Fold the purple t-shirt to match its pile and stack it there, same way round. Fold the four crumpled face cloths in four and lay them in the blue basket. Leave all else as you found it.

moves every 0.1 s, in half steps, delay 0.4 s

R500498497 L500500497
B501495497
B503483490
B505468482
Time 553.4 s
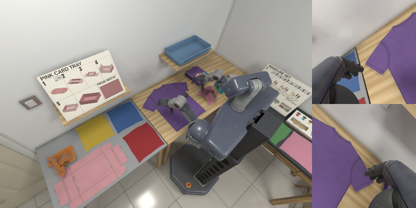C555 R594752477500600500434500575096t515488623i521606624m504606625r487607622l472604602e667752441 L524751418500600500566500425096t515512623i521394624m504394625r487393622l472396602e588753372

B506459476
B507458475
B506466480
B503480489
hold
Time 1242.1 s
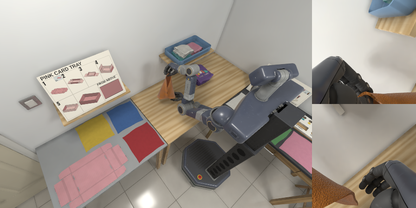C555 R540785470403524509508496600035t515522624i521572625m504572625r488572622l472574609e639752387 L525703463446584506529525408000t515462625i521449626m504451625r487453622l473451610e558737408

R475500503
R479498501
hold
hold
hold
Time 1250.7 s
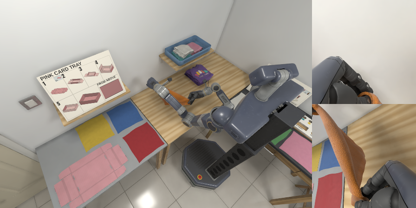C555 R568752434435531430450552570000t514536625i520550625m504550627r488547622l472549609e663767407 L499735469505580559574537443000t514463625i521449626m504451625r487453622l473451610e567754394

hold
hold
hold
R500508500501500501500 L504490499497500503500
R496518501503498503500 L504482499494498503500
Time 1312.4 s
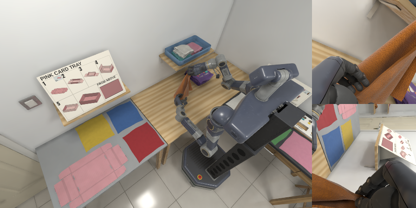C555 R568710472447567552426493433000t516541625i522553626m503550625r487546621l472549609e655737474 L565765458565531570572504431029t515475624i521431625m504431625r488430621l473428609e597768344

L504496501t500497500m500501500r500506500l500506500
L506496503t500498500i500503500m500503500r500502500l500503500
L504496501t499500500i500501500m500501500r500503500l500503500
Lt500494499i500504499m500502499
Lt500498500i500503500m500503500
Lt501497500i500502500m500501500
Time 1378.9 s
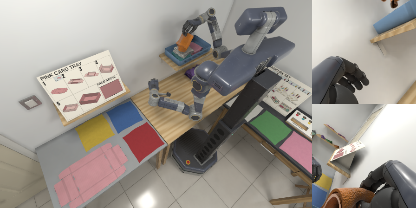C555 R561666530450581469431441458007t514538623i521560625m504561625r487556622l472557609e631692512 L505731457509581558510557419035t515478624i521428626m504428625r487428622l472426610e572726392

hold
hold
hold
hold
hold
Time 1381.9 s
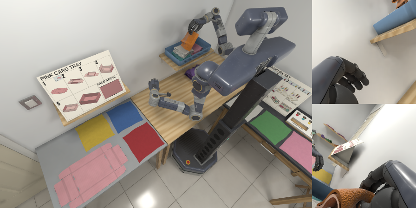C555 R578673549449580469432440458007t514538623i521560625m504561625r487556622l472557609e644687519 L505731457509581558511557419035t515478624i521428626m504428625r487428622l472426610e572726392

R520510511e516490507
hold
hold
R499498496
hold
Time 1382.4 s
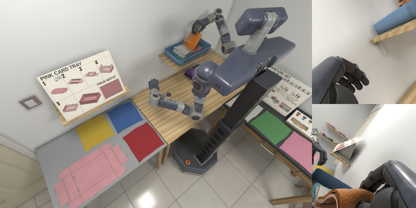C555 R586677555449581469432441458007t514538623i521560625m504561625r487556622l472557609e649685520 L505731457509581558510557419035t515478624i521428626m504428625r487428622l472426610e572726392

hold
hold
R513510507500500497500
R524522516501500496500
R528526517504500496500
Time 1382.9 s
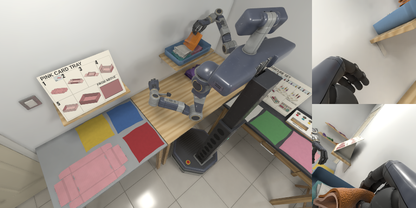C555 R586678555450581469431441458007t514538623i521560625m504561625r487556622l472557609e649685520 L505731457509581558510557419035t515478624i521428626m504428625r487428622l472426610e572726392

R528524517504500496500
R524526516503500494500
R521528513504500493500
R520530511506500492500
R520528511506500492500
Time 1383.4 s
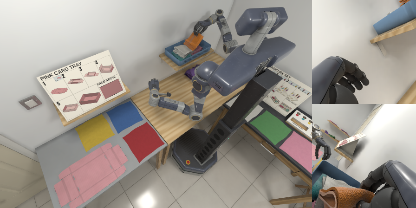C555 R592684560453583471429444456007t514538623i521559625m504561625r487556622l472557609e652683521 L505731457509581558510557419035t515478624i521428626m504428625r487428622l472426610e572726392

R516526510506500492500
R513524507507500490500
R511522506507500490500
R511520506507500490500
R510518504506502492500
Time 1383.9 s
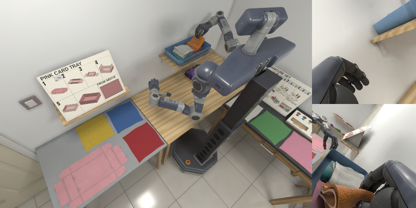C555 R597692563458587474426451454007t514538623i521559625m504560625r487556622l472557609e654681522 L505731457509581558510557419035t515478624i521428626m504428625r487428622l472426610e572726392

R507514501506502492500
R506512500506500492500
R504510499506500492500
R501506499
hold
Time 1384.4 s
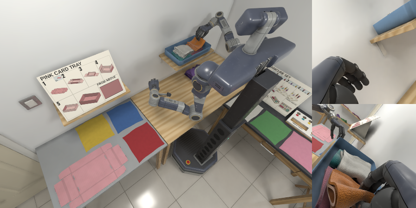C555 R600697565466592479422460452007t514538623i521559625m504560625r487556622l472557609e655681522 L505731457509581558510557419035t515478624i521428626m504428625r487428622l472426610e572726392

hold
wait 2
R503508497
R504514499
R503510500501500499500t502510497i500494498m500497499r501500500l500501500
R500500497503500497500t501499500i500501500m500501500r500506500l500506500
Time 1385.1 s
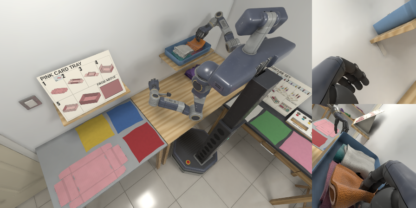C555 R600699566469593481420464451007t514538623i521559625m504560625r487556622l472557609e655681522 L505731457509581558510557419035t515478624i521428626m504428625r487428622l472426610e572726392

R499494496503500497500t501492501i500505501m500504501r500509500l501508500
R499494496501500496500l500507500
R497494497503500494500t501487500i500511500m500510500r500509500l500511500
R497494497i500508500m500507500r500507500
R500496497501500499500t500495500i500505500
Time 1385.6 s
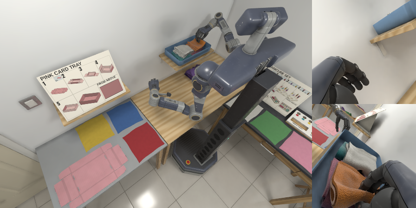C555 R601701566471594483420466451015t515533624i521562626m504563625r487562622l472563609e655682522 L505731457509581558510557419035t515478624i521428626m504428625r487428622l472426610e572726392

hold
hold
R503496497
R507492501
R511488506
R514486508
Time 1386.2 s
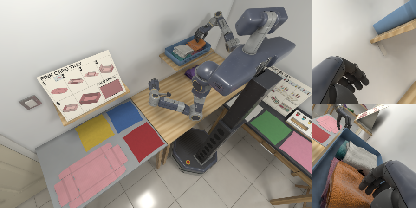C555 R601700566473595484419469450032t515523624i521570626m504570625r487570622l472573609e655681522 L505731457509581558510557419035t515478624i521428626m504428625r487428622l472426610e572726392

R516484507t500499500i500501500m500501500r500501500l500501500
R513476504
R508470503t500498500i500502500m500502500r500502500l500502500
R506464503
R507464501i500502500r500502500l500502500
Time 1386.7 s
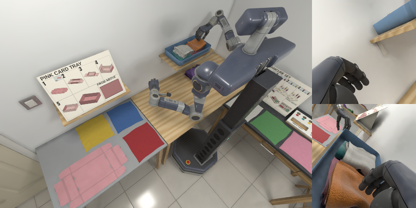C555 R603697568473595484419469451032t515523624i521570626m504570625r487571622l472573609e656678523 L505731457509581558510557419035t515478624i521428626m504428625r487428622l472426610e572726392

R508464494500500503500t500499500
R507464487499504504500t500498500m500501500e517496500
R507462484497504506500r500501500e523496500
R508462483497504506500i500501500m500502500r500501500l500501500e520498500
R508462483496504504500e516498499
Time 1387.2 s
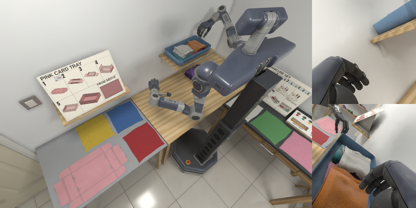C555 R606689570473595484419468451036t515522624i521573626m504572625r487573622l472575610e656673525 L505731457509581558510557419035t515478624i521428626m504428625r487428622l472426610e572726392

R507466484496504504500e513498499
R503478489
R500492494
hold
hold
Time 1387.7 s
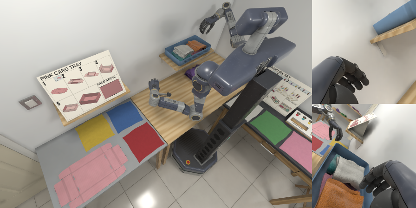C555 R607679566468593482419463455039t515520624i521574626m504574625r487574622l472576610e662673524 L505731457509581558510557419035t515478624i521428626m504428625r487428622l472426610e572726392

R501498487500504500500t500498500i500502500m500501500r500502500l500502500 Lt500502500i500498500m500498500r500498500l500498500
R506498477500506503500t500496500i500504500m500503500r500504500l500504500e520524489 L503498494t500504500i500496500m500496500r500496500l500496500
R507500470499506504500t500496500m500504500e531526486 L506498492m500496500
R507500467497506503500t500497500r500503500l500503500e533524484 L506498492i500497500m500497500r500497500l501497500
R507500465499506501500t500496500i500504500m500504500r500504500l501504500e534524483 L506498492t501504500i500496500m500496500r500496500l501496500
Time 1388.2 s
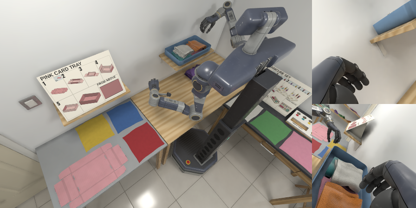C555 R607678564467593482418462457041t515519624i521575626m504575625r487575622l472577610e662674524 L505731457509581558510557419037t514479624i521427626m504427625r487427622l472425610e572726392

R507500462499506501500e537524480 L504498493
R507500459497506503500t500494500i500505500m500505500r500505500l500505500e540524477 L504498493t500506500i500494500m500494500r500494500l500494500
R507500456496508504500t500497500m500503500r500503500l500502500e540524475 L506496492t500503500i500497500m500497500r500497500l500497500
R509500455496508504500t500494500i500506500m500506500r500506500l500503500e531530472 L507496490t500507500i500494500m500494500r500494500l500494500
R510498453497508503500t500497500i500503500m500503500r500503500l500503500e523532472 L507498490t500503500i500497500m500497500r501497500l500498500
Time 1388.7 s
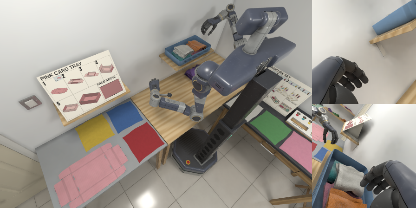C555 R609678556464592483416460462052t515514624i521580626m504580625r487581622l473583610e672681519 L507730455509581558510557419048t515485624i521421626m504421626r487421622l473419610e573725390

R509500452497508503500t500493500i500507500m500507500r500507500l501504499 L506498492t500508500i500493500m500493500r501493500l500497500
R509500452497510503500t500496500i500503500m501503500r500503500l500502499 L506496492t500503500i500497500m500497500r500497500l500498499
R509500452497510503500t501492500i500507500m501507500r500507500l500506498 L506496492t500508500i500492500m500492500r500492500l500493498
R509500452497508503500t501496500i500504500m500504500r500504500l499507498 L507498490t500504500i500497500m500496500r500496500l500496499
R509500452496508504500t500493500i500507500m500507500r500507500l500507498 L507498490t500508500i500492500m500492500r500492499l500493497
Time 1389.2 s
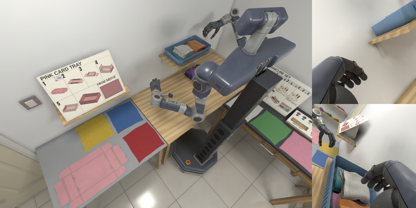C555 R611679544460590484415457470067t514506624i521588626m503588625r487588622l473588609e680690511 L508730453509581558510557419064t515492625i521414626m504414626r488413622l473412610e574725388

R510500453496508504500l500505498 L507498490t500504500i500496500m500496500r500496499l500495498
R510500456497508503500t500493500i500506500m500507500r500507500l500506497 L506498492t500508500i500492500m500493500r500493500l500493497
R509500458497508503500 L506496492t500505500i500496500
R507500459497508503500t500495500i500505500m500506500r500506500l499506497e510520470 L506496492t500507500i500494500m500493500r500493500l499495497
R507500462499506501500t500496499i500504499m500504500r500504500l499506497 L506498492i500496499
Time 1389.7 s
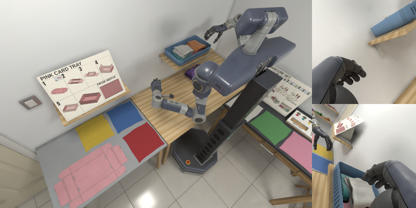C555 R613679532456588485414453478082t515498624i521596626m504595626r487596622l473594607e683699502 L510729452509581558510557419080t515501625i521405626m504406626r488405621l473406607e576725386

R506500463499506501500t500496499i500504499m500504500r500504500l499506497 L504498493t500505499i500495499m500495500r500495500l500496498
R506500466497506503500t500496499i500504499m500504500r500504499l499505497 L504498493m500496499
R507500470497506503500 Lt500503499i500497499m500496499r500496500l499495497
R506498475i500503499 L504498496r500498500
R503498486
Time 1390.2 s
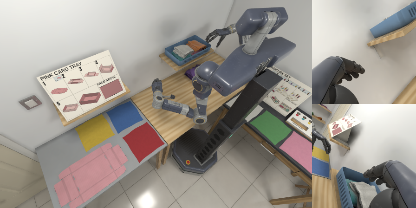C555 R615679521453587486414451486096t515490624i521602626m504603626r487604622l472602604e684705493 L511728450509581558510557419096t515510624i522396625m504397626r487396622l473400604e577725385

R500500494500500500500
R500500497 L500500497
hold
hold
hold
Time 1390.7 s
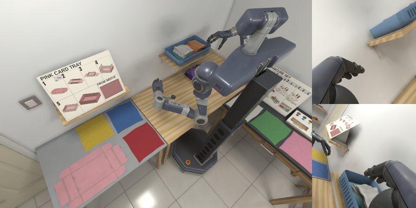C555 R616679517451586487414450488096t515488623i521606624m504606626r487607621l472601604e684708490 L512728450509581558510557419096t515512623i521397625m504394625r487393622l472399604e578724384

hold
hold
hold
hold
hold
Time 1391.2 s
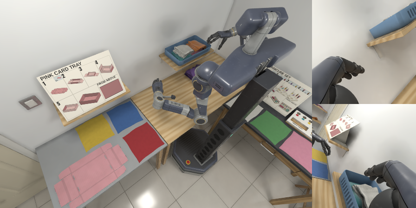C555 R616679517451586487414450488096t515488623i521606624m504606626r487607621l472601604e684708490 L512728449509581558510557419096t515512623i521397625m504394625r487393622l472399604e578724384

hold
hold
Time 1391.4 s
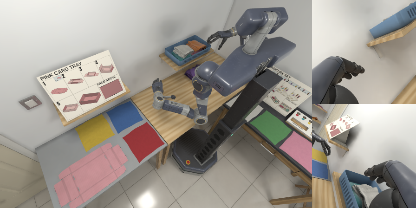C555 R616679517451586487414450488096t515488623i521606624m504606626r487607621l472601604e684708490 L512728449509581558510557419096t515512623i521397625m504394625r487393622l472399604e578724384

hold
hold
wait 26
Ll500498499
done
